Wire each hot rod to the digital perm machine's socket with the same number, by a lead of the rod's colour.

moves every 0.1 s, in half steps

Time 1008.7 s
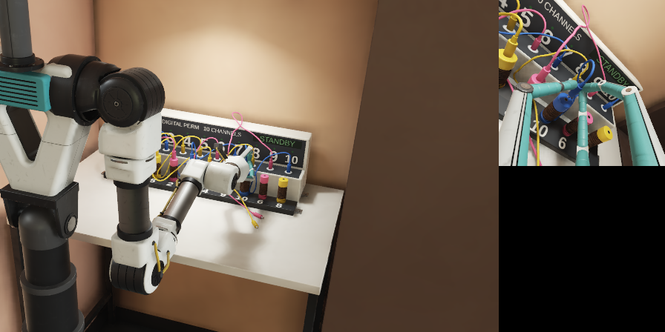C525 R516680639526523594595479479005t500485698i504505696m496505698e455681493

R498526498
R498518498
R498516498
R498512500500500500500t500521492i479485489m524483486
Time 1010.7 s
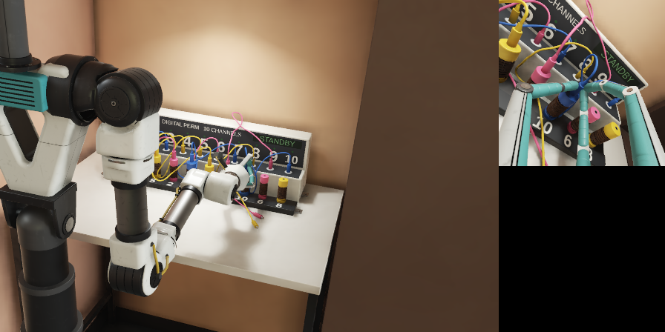C525 R517684639526520594595479478005t500487696i505506696m498505697e455681491

hold
hold
hold
hold
R502512500t500530487i463475476m536475474
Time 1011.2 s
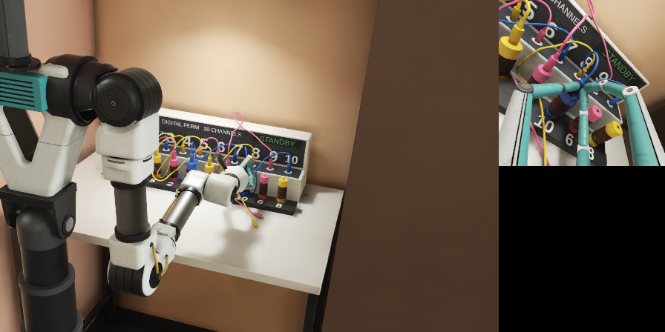C525 R516685638526520594595479478003t500489695i505506696m499505697e455681491

R504502500t500528488i465476478m534476476
R504500502t500520493i475482486m524482485
R504500502t500505500i495494497m502495496
R502500502t500494504i510503503m487504502
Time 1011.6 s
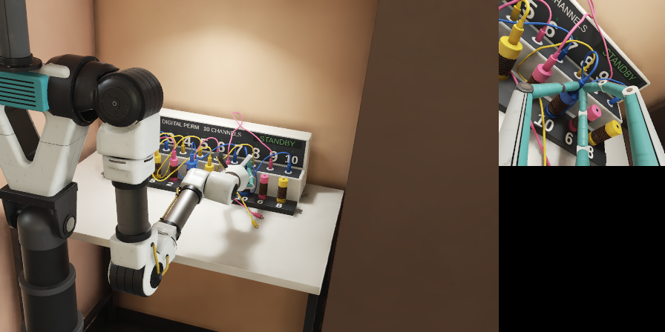C525 R517685638526522594596479479004t500488696i505506696m496503697e455681491

Rt500492504i512504503m486506502
Rt500492503
Ri507502501
Rt500499501i502501501
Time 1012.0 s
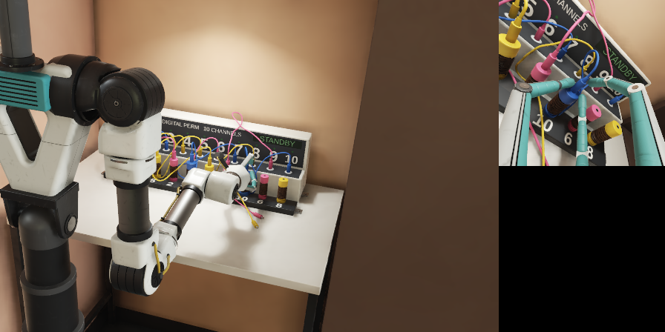C525 R517686639526523594595479479027t500479700i517510699m485510699e455681491

R496496496t500501500m498500501
R495492492i499500500
R492488481t500501499i500500499m497500500
R487480463m499500500
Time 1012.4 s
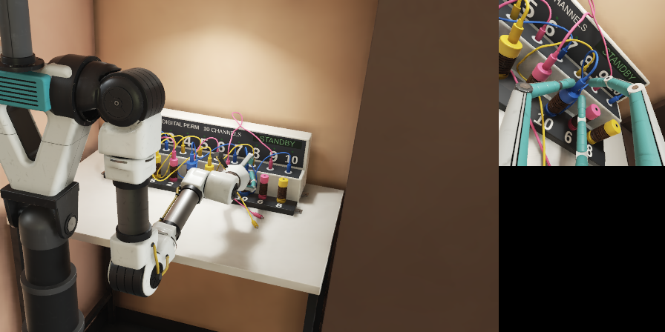C525 R517685637526523594595479479027t500480700i517510699m482510700e454681491

R483472444
R478470426496502500500m501500500
R477472418486504501500e483490436
R480480428462510503500e486496481
